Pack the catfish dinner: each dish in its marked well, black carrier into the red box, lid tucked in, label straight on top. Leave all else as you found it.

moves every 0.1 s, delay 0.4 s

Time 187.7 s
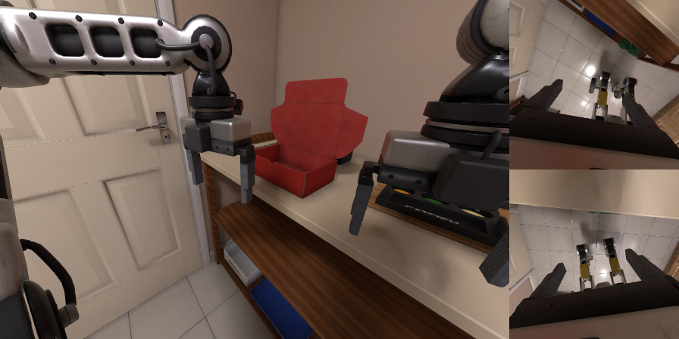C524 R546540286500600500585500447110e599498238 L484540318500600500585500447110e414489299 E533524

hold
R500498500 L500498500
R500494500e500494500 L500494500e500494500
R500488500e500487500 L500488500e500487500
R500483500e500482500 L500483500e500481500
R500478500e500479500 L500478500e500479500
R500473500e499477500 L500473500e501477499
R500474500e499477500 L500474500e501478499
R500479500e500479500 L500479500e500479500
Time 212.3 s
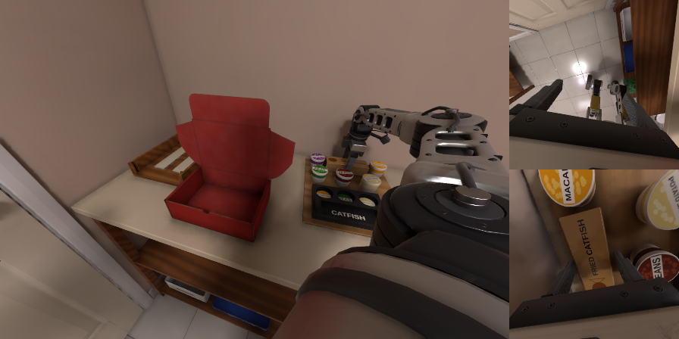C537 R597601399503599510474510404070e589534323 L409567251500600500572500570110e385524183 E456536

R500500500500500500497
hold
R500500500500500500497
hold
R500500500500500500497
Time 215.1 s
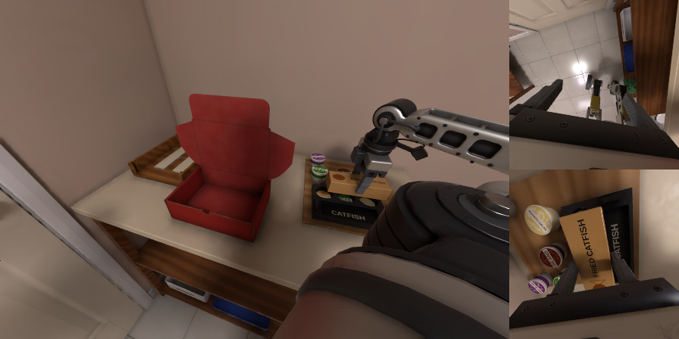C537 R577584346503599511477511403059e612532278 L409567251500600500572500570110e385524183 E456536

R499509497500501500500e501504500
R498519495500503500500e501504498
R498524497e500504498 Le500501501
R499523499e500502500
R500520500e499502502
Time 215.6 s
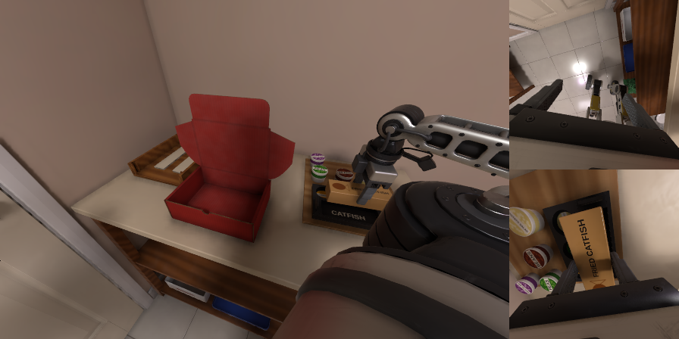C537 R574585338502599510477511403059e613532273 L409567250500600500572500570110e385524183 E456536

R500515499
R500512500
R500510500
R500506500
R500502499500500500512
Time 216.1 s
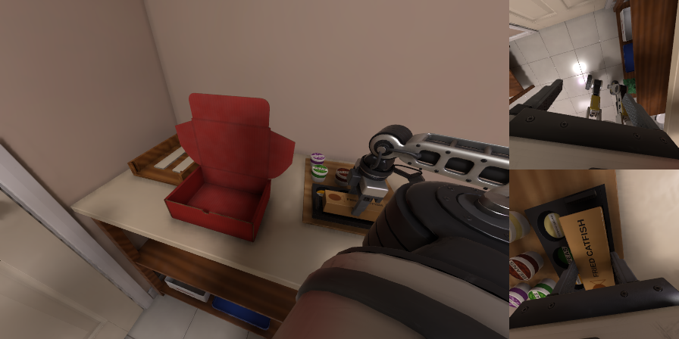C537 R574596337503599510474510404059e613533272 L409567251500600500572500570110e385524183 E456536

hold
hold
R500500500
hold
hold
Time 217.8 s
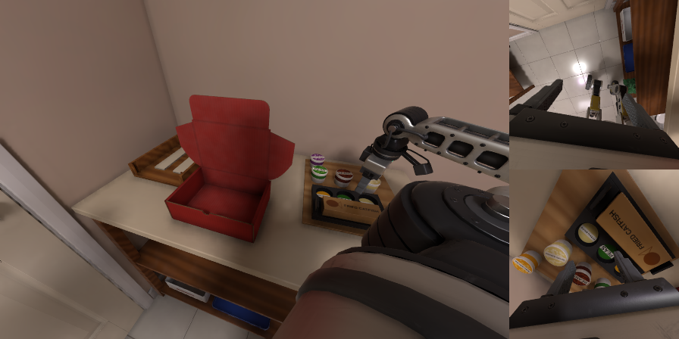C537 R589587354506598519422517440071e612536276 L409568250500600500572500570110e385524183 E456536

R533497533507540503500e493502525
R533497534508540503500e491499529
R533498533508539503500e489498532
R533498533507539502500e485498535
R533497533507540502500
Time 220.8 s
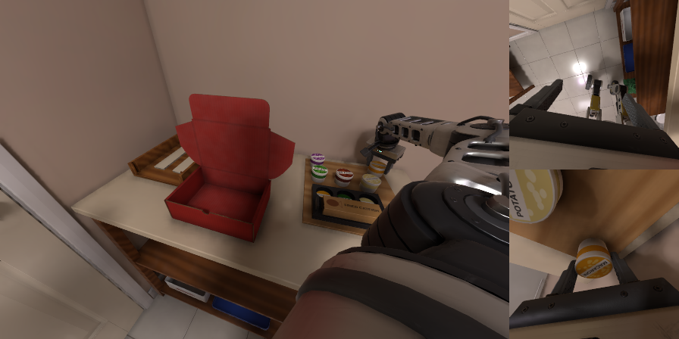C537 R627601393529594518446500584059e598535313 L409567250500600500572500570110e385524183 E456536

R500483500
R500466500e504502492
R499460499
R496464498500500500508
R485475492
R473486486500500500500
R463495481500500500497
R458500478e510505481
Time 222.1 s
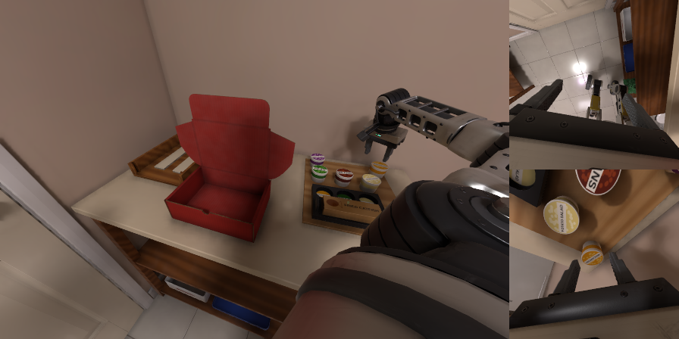C537 R612582385529594519446500584055e604535303 L409567251500600500572500570110e385524183 E456536

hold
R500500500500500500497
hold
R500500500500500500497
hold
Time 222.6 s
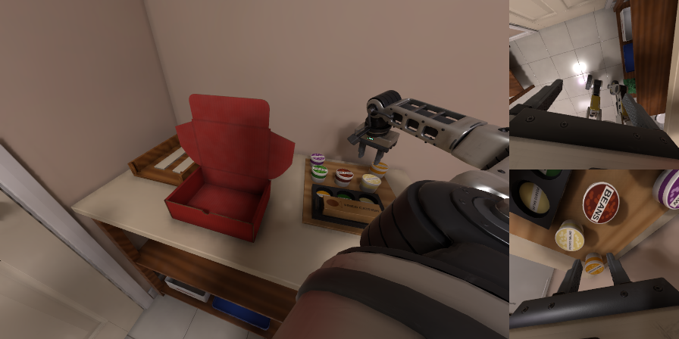C537 R604583381529594518446500584046e605536301 L409567251500600500572500570110e385524183 E456536

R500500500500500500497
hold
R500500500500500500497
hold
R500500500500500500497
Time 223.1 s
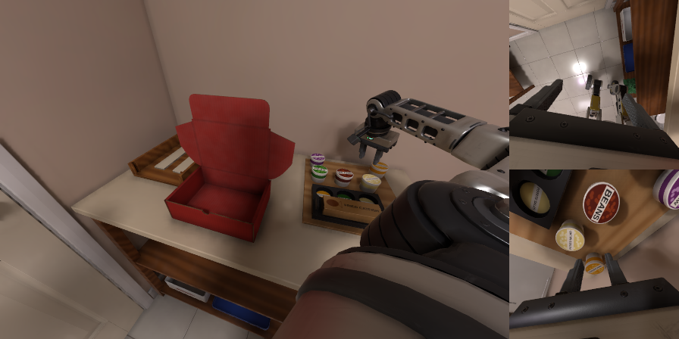C537 R604583381529594518446500584040e605536301 L409567251500600500572500570110e385524183 E456536

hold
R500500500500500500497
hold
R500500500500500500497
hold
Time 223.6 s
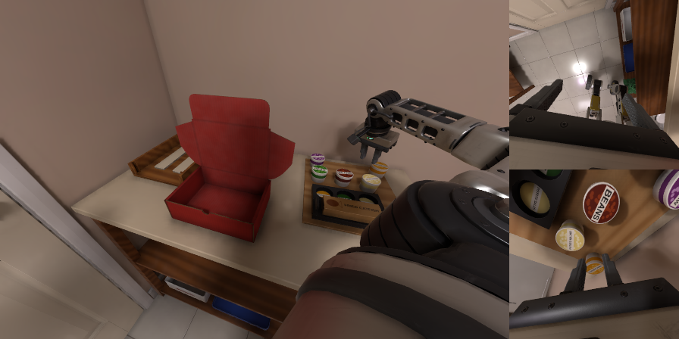C537 R604583381529594518446500584031e605536301 L409567251500600500572500570110e385524183 E456536

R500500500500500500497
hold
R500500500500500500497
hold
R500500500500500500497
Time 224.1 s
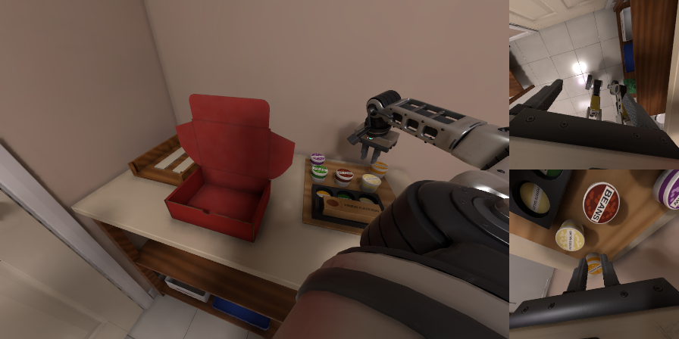C537 R604583381529594518446500584025e605536301 L409567251500600500572500570110e385524183 E456536

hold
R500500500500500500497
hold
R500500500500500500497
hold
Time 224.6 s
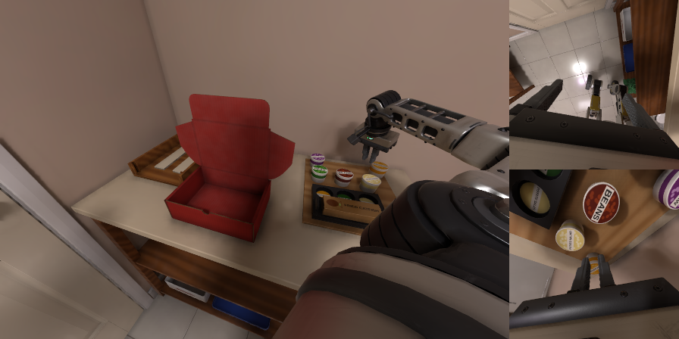C537 R604583381529594518446500584016e605536301 L409567251500600500572500570110e385524183 E456536

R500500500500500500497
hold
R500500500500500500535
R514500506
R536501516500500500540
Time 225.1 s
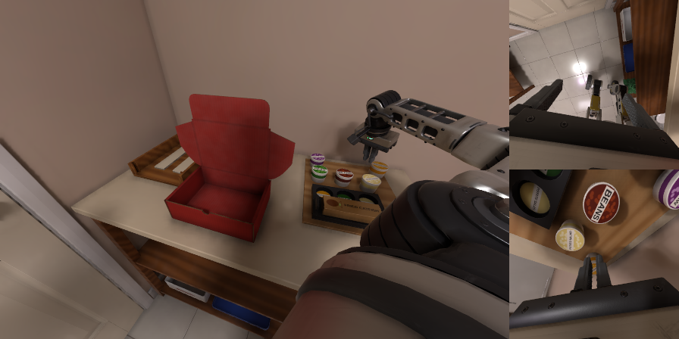C537 R604583381529594518446500584009e605536301 L409567251500600500572500570110e385524183 E456536

R551502523500500500537
R554502524
R540501518
R518500508
R504500502
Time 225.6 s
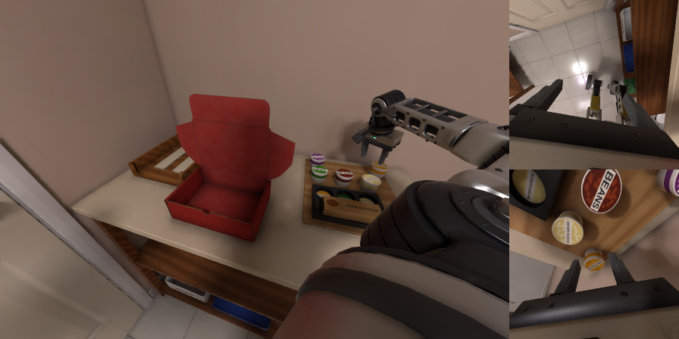C537 R611583384529594518446500584061e605535303 L409567251500600500572500570110e385524183 E456536

hold
hold
R500508500
R500520500e499506500
R500527500e499507500
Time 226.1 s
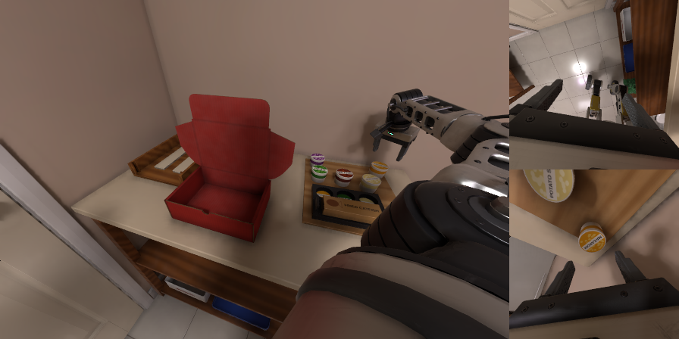C537 R627584391529594518446500584074e600534310 L409567251500600500572500570110e385524183 E456536

R500527500e499503501
R500525500
R500525500500500500497
R500519500
hold
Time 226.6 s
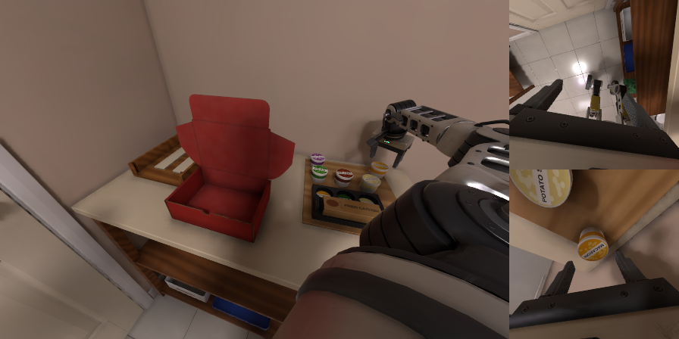C537 R627593391529594518446500584074e600536310 L409568251500600500572500570110e385524183 E456536

R499501500500500500497
hold
R500500500500500500497
hold
R500500500500500500497
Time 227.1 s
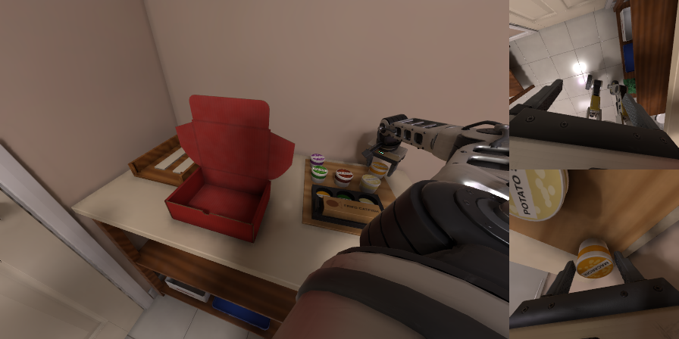C537 R628602391529594518446500584068e599536311 L409568250500600500572500570110e385524183 E456536

hold
R500500500500500500497
hold
R500500500500500500497
hold
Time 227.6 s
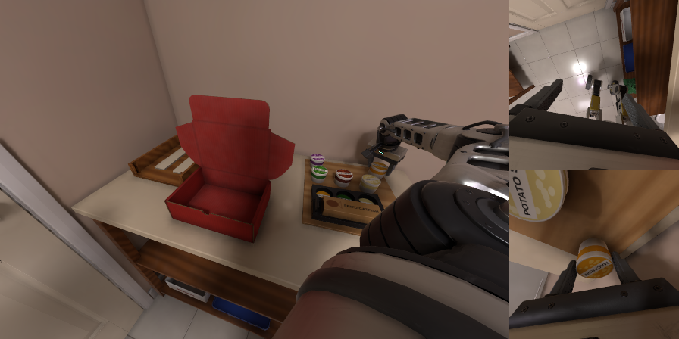C537 R627602391529594518446500584062e599536311 L409568251500600500572500570110e385524183 E456536

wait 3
R500483500
R500466500
R499460499
R496463498
R485474493
R472486486e510504483
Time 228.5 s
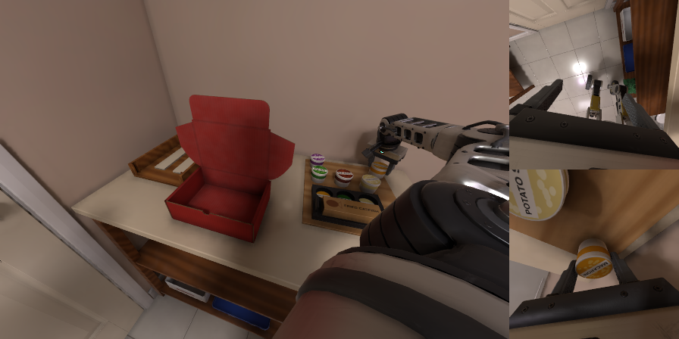C537 R627599391529594518446500584059e599536311 L409568250500600500572500570110e385524183 E456536

R463495481e511506480
R458499480500500501500e509504483
R456501479e507502486
R455502478e505503489
R455503477
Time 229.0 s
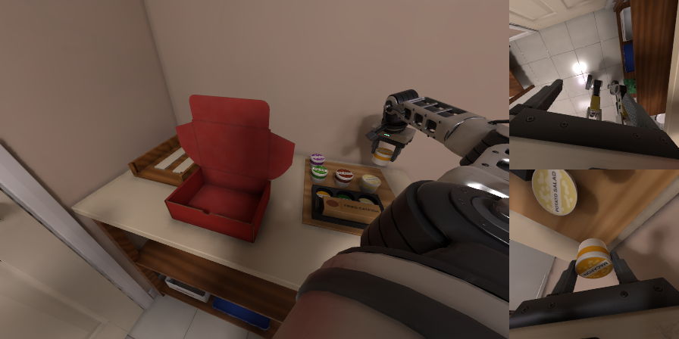C537 R621583388529594518446500584059e603535306 L409568250500600500572500570110e385524183 E456536

R455503478
R455503478
R455502478
R455502478e497502506
R455502478
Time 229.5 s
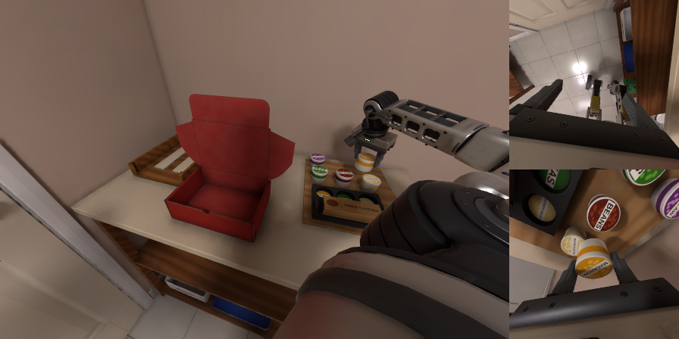C537 R598583377529594519446500584059e606536299 L409567251500600500572500570110e385524183 E456536

R455502478
R458502479
R474501487
R491500496
R499500500
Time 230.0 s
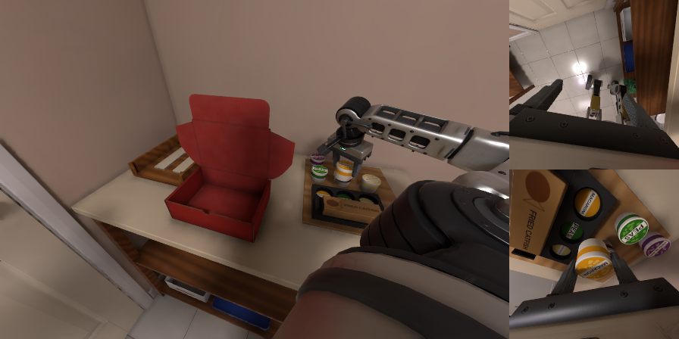C537 R574584365529594519446500584059e606536300 L409567251500600500572500570110e385524183 E456536

hold
R500501500
R500510501
R499519502
R499524501
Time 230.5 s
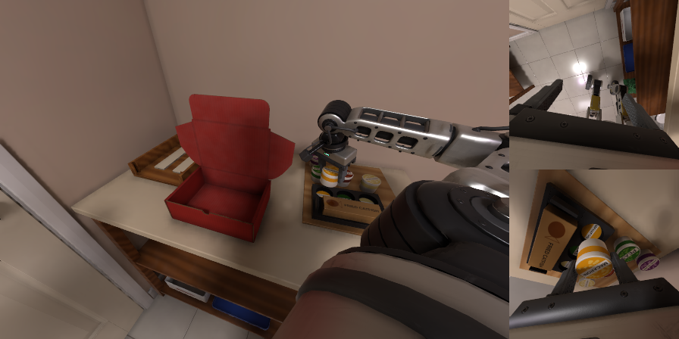C537 R563584359529594519446500584059e604535304 L409567250500600500572500570110e385524183 E456536

R500524500e499502501
R500519500
R500514501
R500512500
R500511500
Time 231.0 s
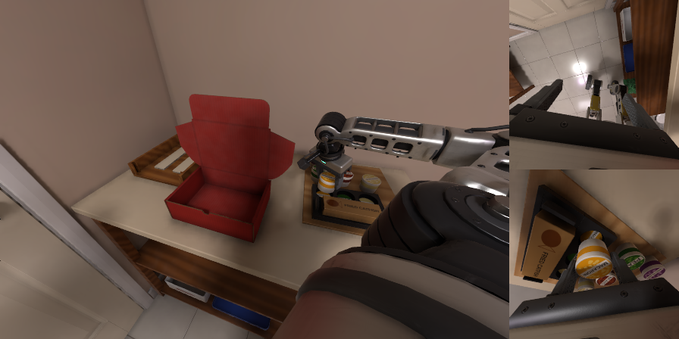C537 R562593360529594518446500584059e603535305 L409567250500600500572500570110e385524183 E456536

hold
R500502500500500500512
hold
hold
hold
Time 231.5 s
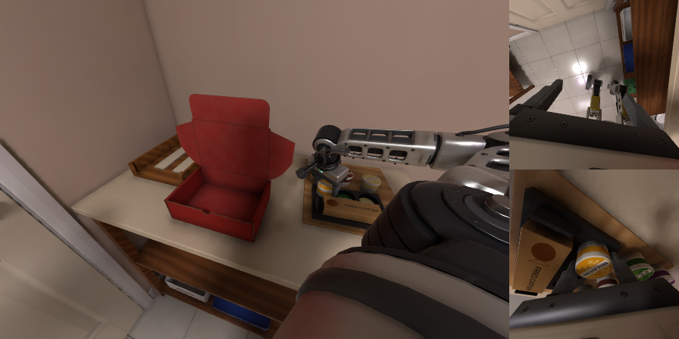C537 R563600360528594518446500584059e603535306 L409567250500600500572500570110e385524183 E456536

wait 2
R500485500
R500470501
R500468508498500503500
R501475517496500506503
R502484531493500510500
R502490540491500514500
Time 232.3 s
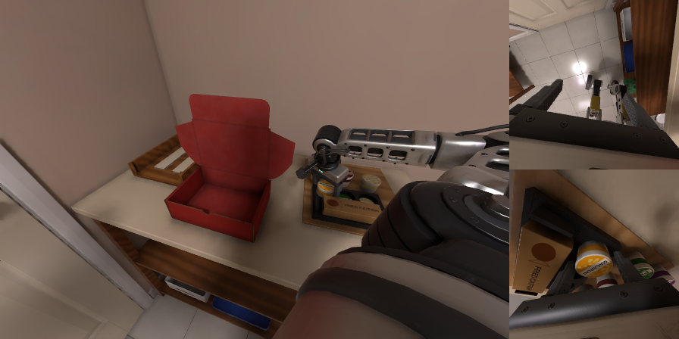C537 R563598360528594518446500584071e603535305 L409567250500600500572500570110e385524183 E456536

R502493545490500516500
R502493543491500515500
R501495527495500509500
R500498510
hold
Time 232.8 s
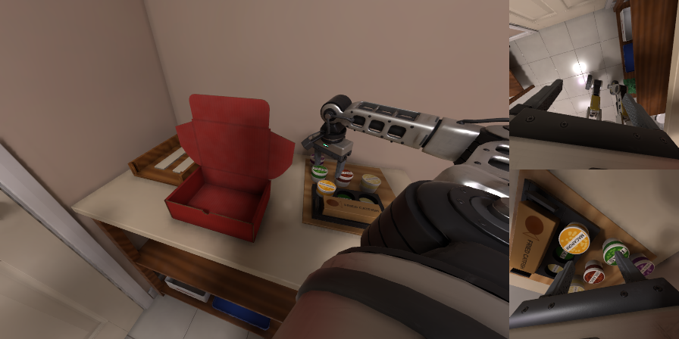C537 R563586372514599509446500584074e600534310 L409567251500600500572500570110e385524183 E456536

R501501500500501500500
hold
hold
R501512499
R501524499
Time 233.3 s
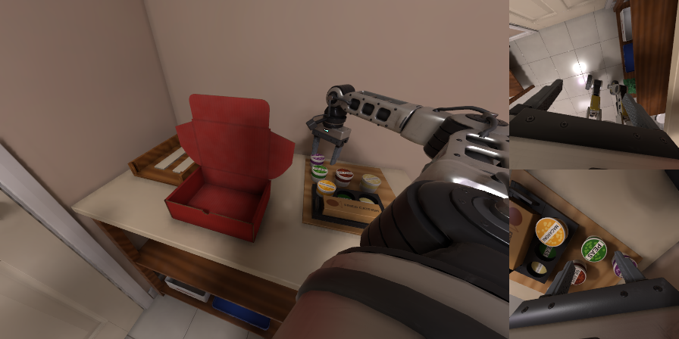C537 R563584384500600500445500584074e594533318 L409567251500600500572500570110e385524183 E456536

R501529500
R500527500
R500526500
R500524500500500500497
R500514500
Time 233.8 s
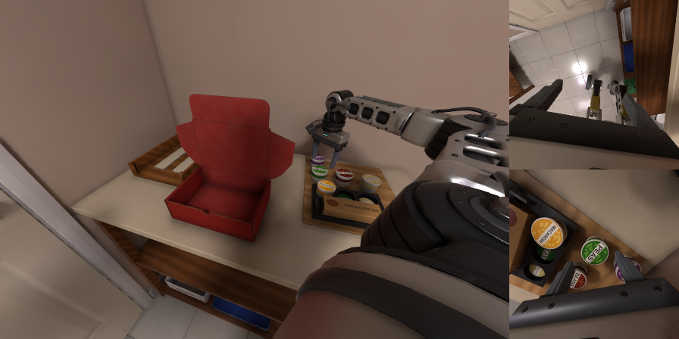C537 R564589384500600500446500584074e594533318 L409567251500600500572500570110e385524183 E456536

R499504500500500500497
R500500500
R500500500500500500497
hold
R500500500500500500497
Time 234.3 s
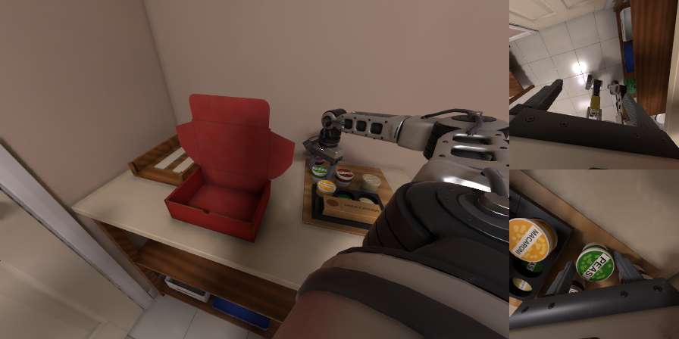C537 R564601384500600500446500584071e593533319 L409567250500600500572500570110e385524183 E456536

hold
R500500500500500500497
hold
R500500500500500500497
hold
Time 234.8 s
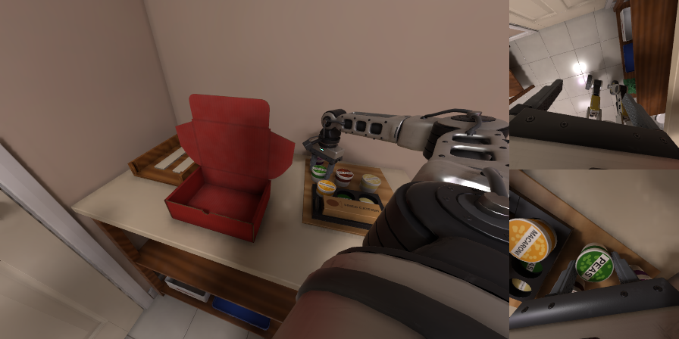C537 R564601384500600500446500584062e593533319 L409567251500600500572500570110e385524183 E456536

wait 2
R500485500
R500470500
R500463500
R501465498
R504473492e507505492 Le499500500
R508481483e512507486
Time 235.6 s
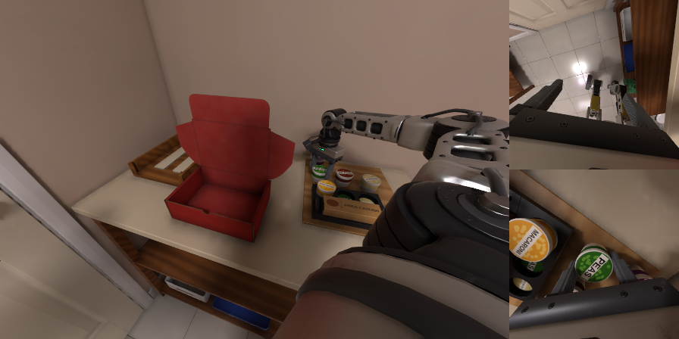C537 R564601383500600499446500584059e593533319 L409567250500600500572500570110e385524183 E456536

R513491473
R518500464
R519503461
R519503461
R519502461e517510461
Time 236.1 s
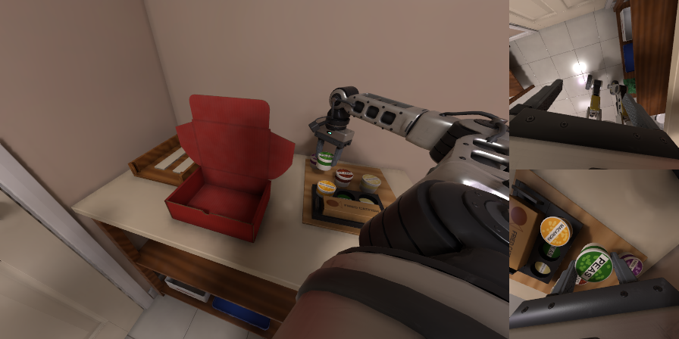C537 R565584380500600500446500584059e596535315 L409568251500600500572500570110e385524183 E456536

R518502464
R511501477
hold
hold
hold
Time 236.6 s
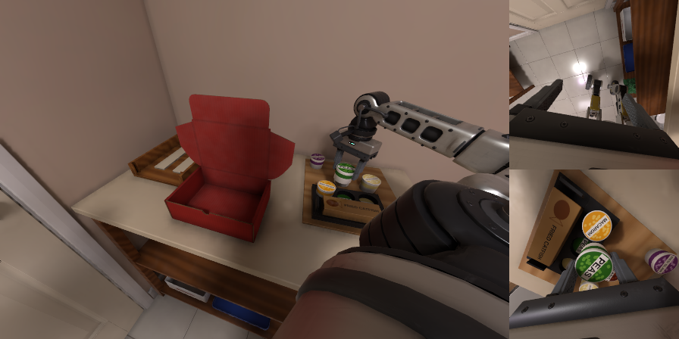C537 R576584360500600500446500584059e607539296 L409568251500600500572500570110e385524183 E456536

R500510501
R500520501
R500524501
R500524501e500504499
R500520500
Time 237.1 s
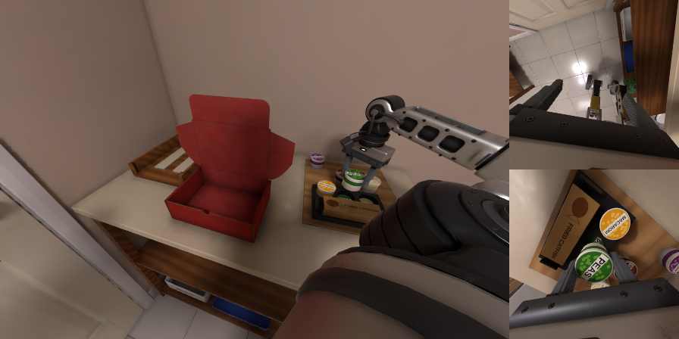C537 R578585354500600500446500584059e609540290 L409568251500600500572500570110e385524183 E456536

R500515500
R500511500
R500510500
R500506500
R500502500500500500512
